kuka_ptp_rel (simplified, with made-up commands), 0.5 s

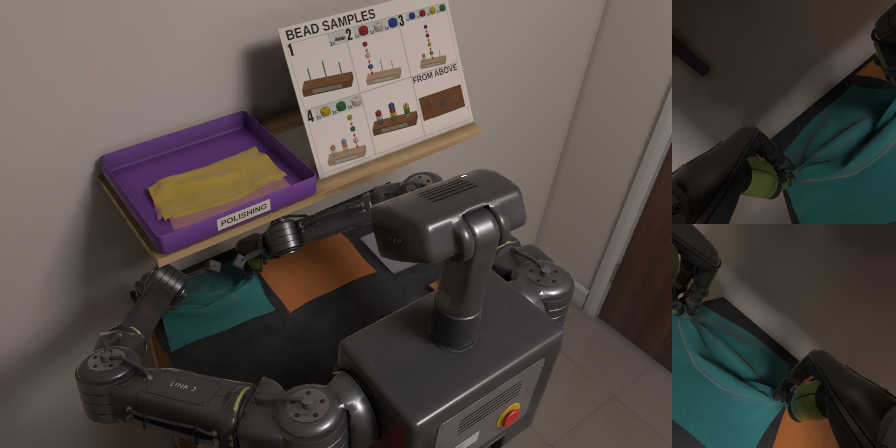R joints 88 9 -110 70 52 -51 78, 628 15 53, 8 3 -100, 99 10 8, 0, tips 12 53 118, 21 44 123, 3 58 125, -13 47 122, -28 50 109. L joints 81 40 -98 80 -128 45 -125, 640 215 52, 8 -2 -100, -100 6 -8, 0, tips 15 -39 125, 21 -51 126, 4 -51 125, -13 -47 121, -28 -49 109. Torso joints 400. Base. Camera -354 470 1119, 62 -44 -65, -56 -82 2

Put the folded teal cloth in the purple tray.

R: PTP_REL {A1 0.18, A2 0.58, A3 -0.01, A4 1.33, A5 -1.75, A6 -0.11, A7 1.61}
L: PTP_REL {A1 -0.03, A2 1.20, A3 0.45, A4 2.00, A5 -2.31, A6 -0.25, A7 1.93}
